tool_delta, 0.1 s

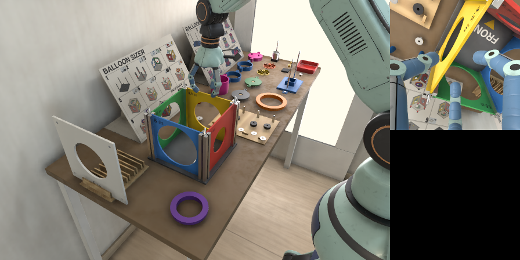R 42 479 865, -3 100 -4, -53 -5 -85, 55, tips 0 -33 146, 31 19 147, -32 19 147. Base. Camera 690, 0 60 80, 100 0 0

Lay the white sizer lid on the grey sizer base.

R490531478487501500546t500475500i519510500m481511500 B500500500
